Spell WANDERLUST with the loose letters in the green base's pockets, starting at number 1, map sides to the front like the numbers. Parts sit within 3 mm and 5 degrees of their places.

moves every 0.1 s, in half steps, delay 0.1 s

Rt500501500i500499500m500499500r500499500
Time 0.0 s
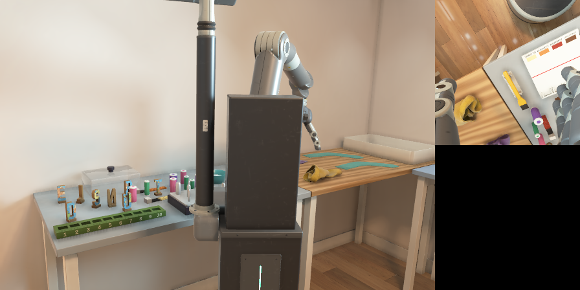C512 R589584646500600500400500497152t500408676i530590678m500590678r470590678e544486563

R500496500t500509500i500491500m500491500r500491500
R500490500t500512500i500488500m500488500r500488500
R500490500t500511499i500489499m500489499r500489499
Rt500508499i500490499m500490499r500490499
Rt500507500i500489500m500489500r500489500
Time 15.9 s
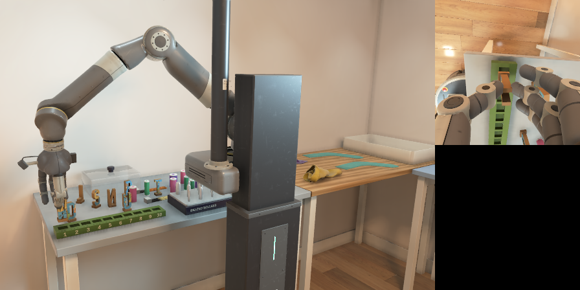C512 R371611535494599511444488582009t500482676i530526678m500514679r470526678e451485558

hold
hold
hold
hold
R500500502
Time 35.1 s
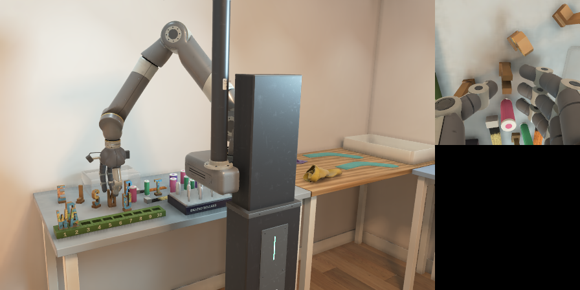C512 R398622604496600508451491587030t500472675i530526678m500526678r470526678e463477601

hold
Rt500509500m500494501
hold
Rm500493500
Rm500491499
Rm500492499
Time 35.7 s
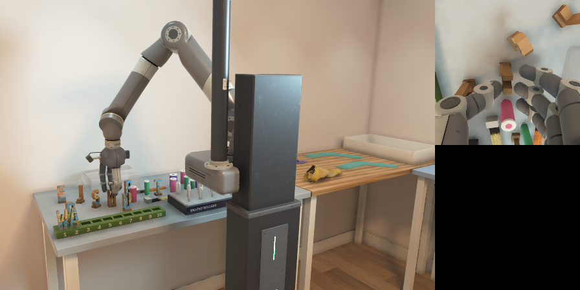C512 R398622604496600508451491587016t500480675i530526678m500520679r470526678e463477601

hold
Rt500501501m500494499
Rm500492498
Rt500502501m500490498
Rt500504500m500490497
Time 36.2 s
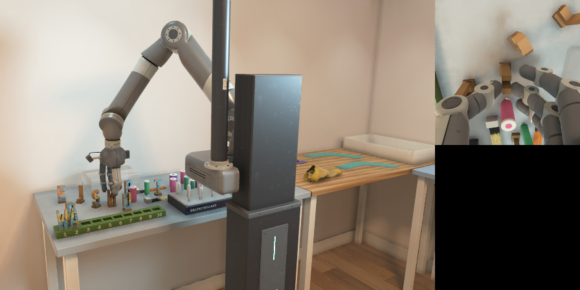C512 R398622604496600508451491587011t500480677i530526678m500513679r470526678e463477601

Rt500506499m500490497
Rt500508497m500491496
R500498500500498500500
R500482500500494500500
R500460498500486500500
R500440492500466500500
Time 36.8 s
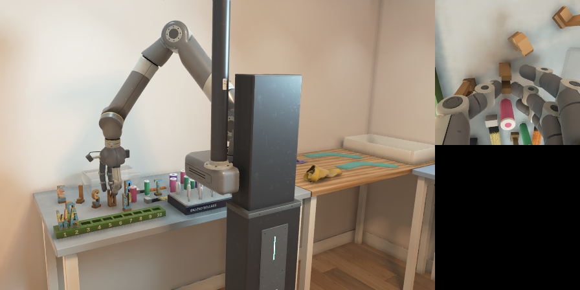C512 R398621604496600508449491585009t500481677i530526678m500513679r470526678e464476601

R499432482498444500500
R496436472498432498500e541478516
R494446462500426498500
R493458455500424498500
R493468451498424498500
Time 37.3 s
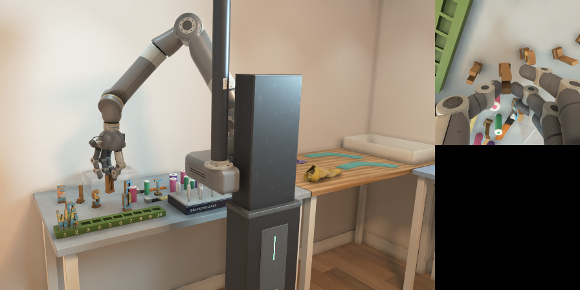C512 R397604598493600504413492548009t500481677i530526678m500513679r470526678e475469603

R491478449498424498500
R491484449500424498500
R491488449500424498500
R491492449500424498500
R491496449500424500500
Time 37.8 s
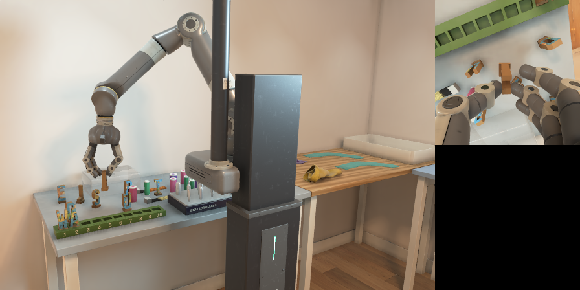C512 R395598584494600499403494477009t500481677i530526678m500513679r470526678e476470605

R491500447500424500500
R491500447500424498500e473524520
R491502447500424498500
R491506447500424500500
R491508443500422500500
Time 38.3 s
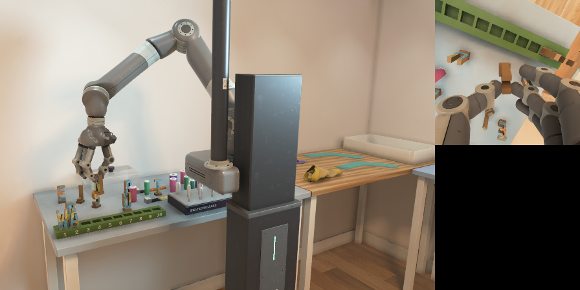C512 R392598570497600496443495418009t500481677i530526678m500513679r470526678e469475609

R491512443500424500500
R491516443500426500500
R491526443500426500500
R491536443500428502500
R495546456502438502500
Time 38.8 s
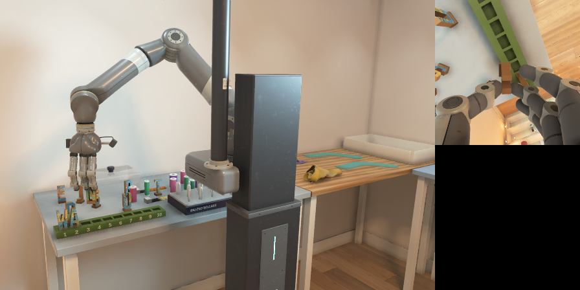C512 R390602554500600495512495401009t500481677i530526678m500513679r470526678e458484609

R496548470502450502500
R497544482500468502500
R498538492498486500500
R500522498
R502506500500500502500
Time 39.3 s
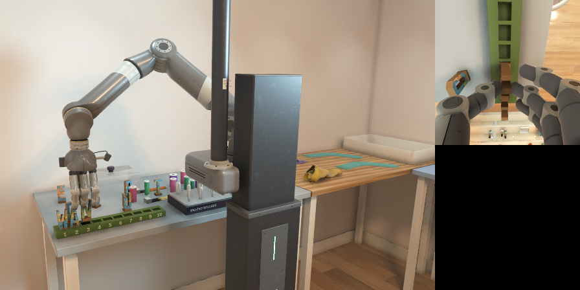C512 R388614546502600496550496413009t500481677i530526678m500513679r470526678e448493606

hold
hold
R500500502500500498500
R496500502496498496500
R494502502492498494500
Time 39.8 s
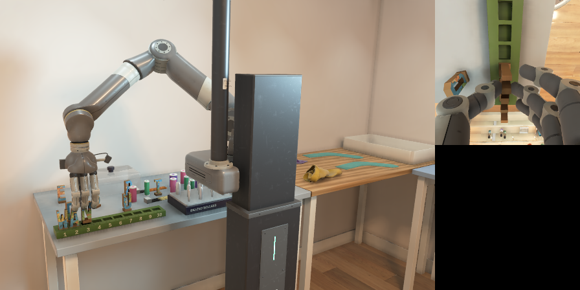C512 R388615546501600496550496414009t500481677i530526678m500513679r470526678e448493606

R494506504
R496510502498500498500
R498510496
R500510498
R502510500e496510504
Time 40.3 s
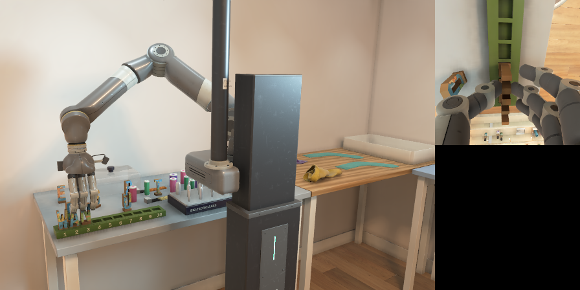C512 R387617546505600493551491414009t500481677i530526678m500513679r470526678e446497608

R502510502
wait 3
Rt500500499m500499499
Rt500500499m500499500
Rt500499500i500501500m500501500r500501500
Rt500499500i500503500m500502500r500503500
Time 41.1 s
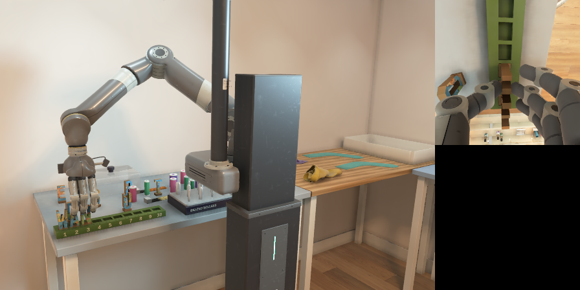C512 R387619546504600493551491414012t500480676i530526678m500514679r470526678e446498609

Rt500497500i500504500m500503500r500504500
R500496500t500496500i500505500m500504500r500505500
R496476504500498500500t500492500m500511499
R485456515500494500500t500494499i500501500m500509499r500501500
R459454542500484500500i500497500r500497500
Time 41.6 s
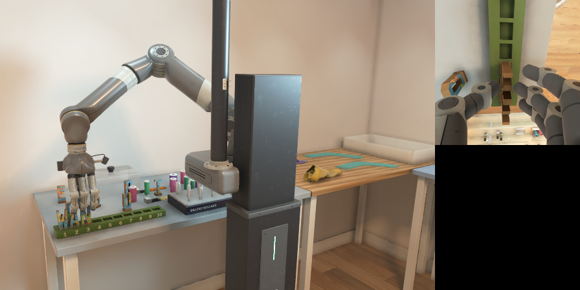C512 R386615547504600493552491415024t500474676i530531678m500522679r470531678e446497609

R438464566500474500500i500495500r500495500
R429492574500472500500i500495500r500495500
R438518566500476500500
R459534542500486500500
R481536521502494500500
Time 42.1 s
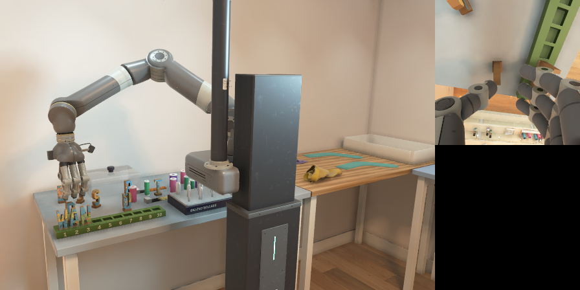C512 R371612564506600493569491428031t500472676i530526678m500526678r470526678e445501613

R496524506t500501500
hold
R500500500
R500498502
R500500502
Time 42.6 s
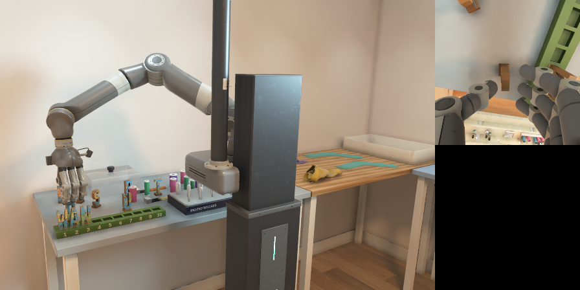C512 R369616565506600494570492429030t500472675i530526678m500526678r470526678e443505613

R500504500
R500510500
R498512500
R498510498498498500500
R500510498
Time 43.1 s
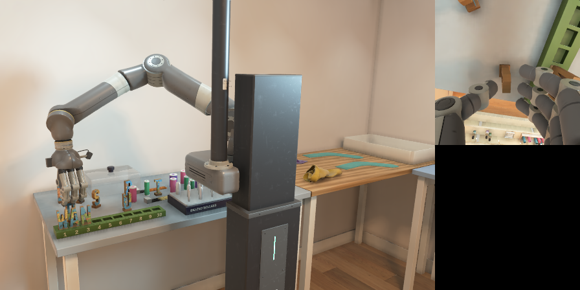C512 R369618565506600494570491429030t500472675i530526678m500526678r470526678e442506613

R502510500500500500500
R502510500
R500510500e496512506
R500512502
R500510502
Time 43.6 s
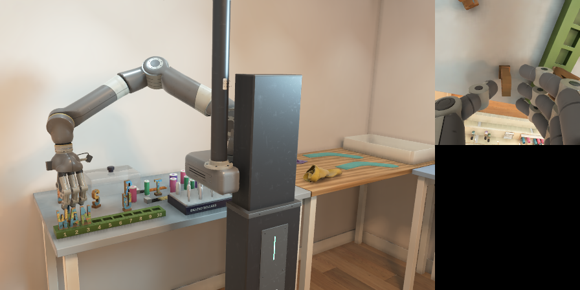C512 R369621565507600494570491429030t500472675i530526678m500526678r470526678e441508614

hold
hold
hold
Rt500510500m500493500
Rt500511500m500494501
Rm500493501
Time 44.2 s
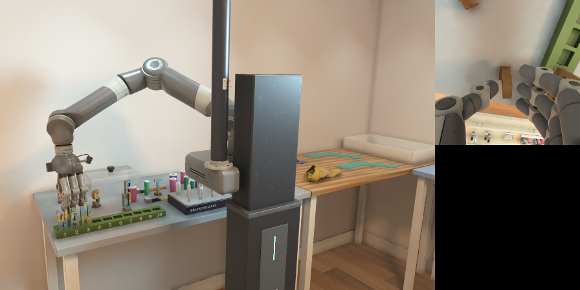C512 R369622565506600494570491429024t500476676i530526678m500523678r470526678e441509614

Rt500505500m500492500
Rm500492499
hold
Rm500492498
Rt500503500m500489497
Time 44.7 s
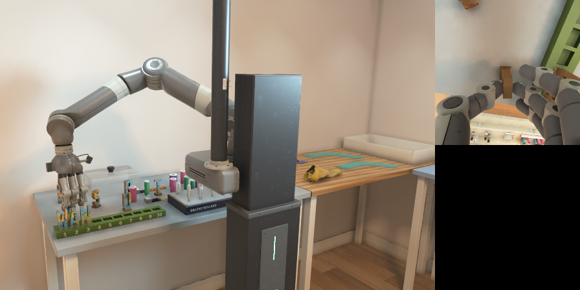C512 R369622565506600494570491429011t500482676i530526678m500516679r470526678e441509614

Rt500504500m500488496
Rt500506499m500488495
Rt500508498m500488494
Rt500509497
R502496500
R502478500
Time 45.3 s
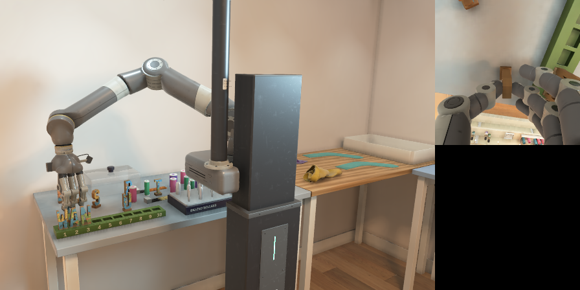C512 R369622565506600494570491429009t500482677i530526678m500514678r470526678e441509614

R500456500500502500500
R500428498500504500500
R502404498500506500500
R512390495500508502500
R527390488502510500500
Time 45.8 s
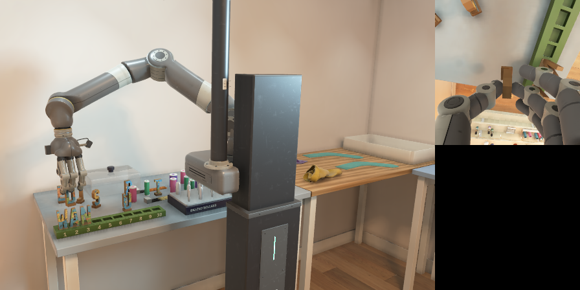C512 R370604565505600494568492427009t500482677i530526678m500514678r470526678e446501613

R553410479502512500500
R578438465500512500500e558440501
R593482459500512500500
R594526462500512500500
R572566468500512498500
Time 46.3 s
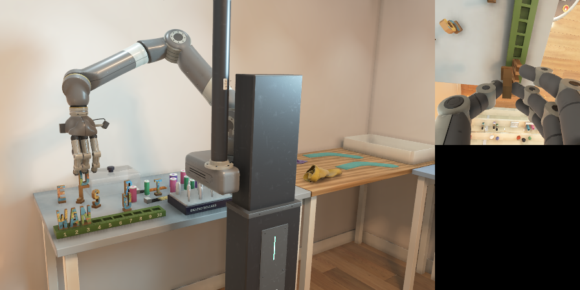C512 R388588557503600494559494420009t500482677i530526678m500514678r470526678e461483612

R547590479500510498500
R525594491500508498500
R510582497500506500500
R502560498
R500542500
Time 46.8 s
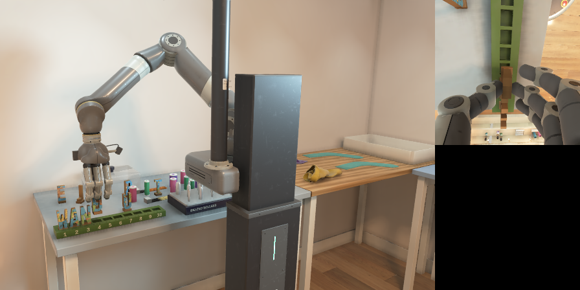C512 R397611553503600495552494415009t500482677i530526678m500514678r470526678e457486611

R500520500
R502506500
hold
hold
hold
R500498500
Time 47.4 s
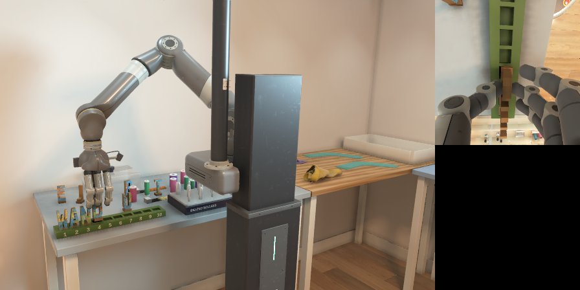C512 R397615553503600495552494415009t500482677i530526678m500514678r470526678e454489611

hold
R500498500
hold
R500498500
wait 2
R500500500502500502500
R500500500506500504500
R500502500506500504500
